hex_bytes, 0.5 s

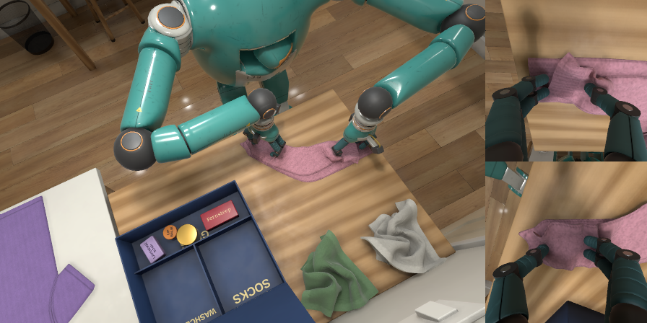R -12 830 395, 0 100 1, 87 0 -50, 53, tips 0 -35 145, 12 35 146, -12 35 147. L 244 830 377, 0 100 -1, -91 0 -42, 54, tips 0 37 145, 12 -34 146, -12 -34 147. Base. Camera 852, -9 92 38, 100 9 0

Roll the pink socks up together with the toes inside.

8037B97FE8008008009618008008008007F38018008008008057B6801800800800B838007667EA8008757F780086C7F3800800800
